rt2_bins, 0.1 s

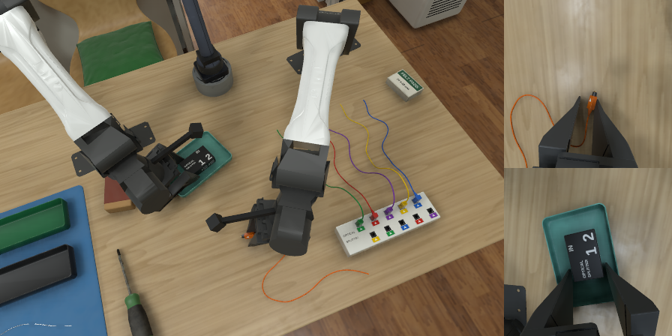R 212 -161 18, -10 31 -95, 97 23 -3, 56. L 419 -109 15, 0 -29 -96, -93 35 -10, 26. Camera 599 -151 687, -42 15 -89, 46 88 -7

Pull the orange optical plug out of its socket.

0 128 128 128 128 128 128 53 128 128 128 128 128 128 168
